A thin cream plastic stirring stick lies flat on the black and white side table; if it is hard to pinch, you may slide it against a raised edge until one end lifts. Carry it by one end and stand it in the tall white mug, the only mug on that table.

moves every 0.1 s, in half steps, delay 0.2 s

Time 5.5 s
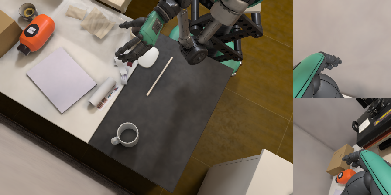C572 R473700477444505417418508556096t515488623i521606624m504606625r487607622l472604602e577741547 L483674357413550495505517598096t515512623i521394624m504394625r487393622l472396602e554736381

hold
Lm500502500
Li498500500m500519499r500511501l500502501
Li496500500m500544485r500542494l502524507
Li495500500m502555462r502563467l506554496
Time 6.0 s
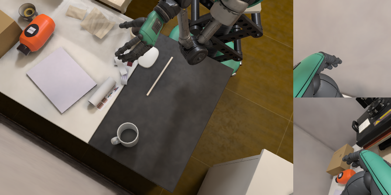C572 R473700477444505417418508556096t515488623i521606624m504606625r487607622l472604602e577741547 L483674357413550495504517598096t515512623i521394624m504399625r487396622l472396603e554736381

Lm502541456r503551448l507561468
Li498500500m502517469r502523457l505538455
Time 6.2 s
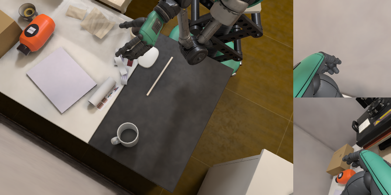C572 R473700477444505417418508556096t515488623i521606624m504606625r487607622l472604602e577741547 L483674357413550495504517598080t515512623i517394624m504439609r488438613l474424609e554736381

Ll501511465
Lm500501494l500500486
